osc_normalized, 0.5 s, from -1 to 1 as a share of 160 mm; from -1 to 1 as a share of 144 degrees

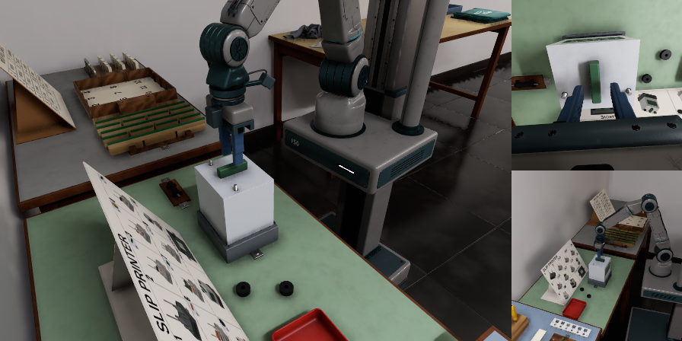R 495 71 226, 1 0 -100, 9 100 1, 38. Base. Camera 853 615 610, -51 -66 -55, -78 62 -2

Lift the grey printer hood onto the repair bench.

[-0.002, -0.011, -0.053, 0.000, 0.001, -0.005, 0.31, 0.000, 0.000, 0.000]
